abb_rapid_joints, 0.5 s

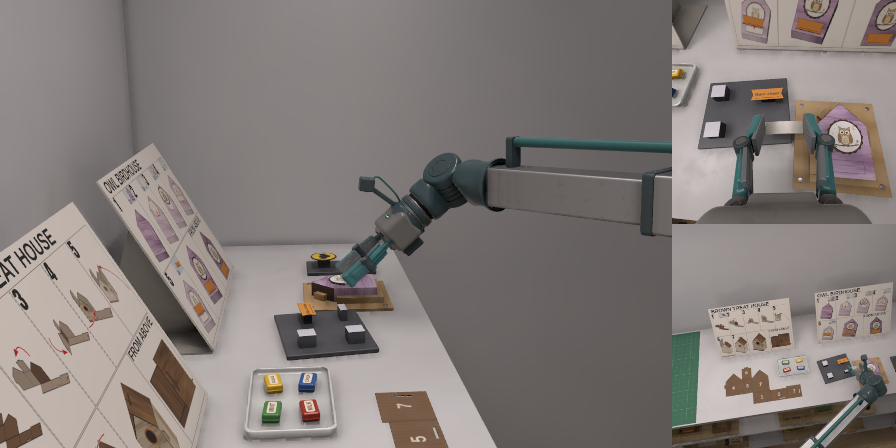R joints -35 86 251 236 46 -66 107, 805 713 80, -8 75 -66, 99 11 0, 49. Torso joints 623. Camera -326 796 442, 97 -5 -24, -6 -100 0
MoveAbsJ [-35.0,86.1,251.2,235.6,46.4,-66.0,106.9], vmax, fine, tool0;
g_MoveTo 48.9;
Set_torso [622.9];

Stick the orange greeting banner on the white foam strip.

MoveAbsJ [-30.7,86.6,271.6,256.3,46.1,-66.0,107.7], vmax, fine, tool0;
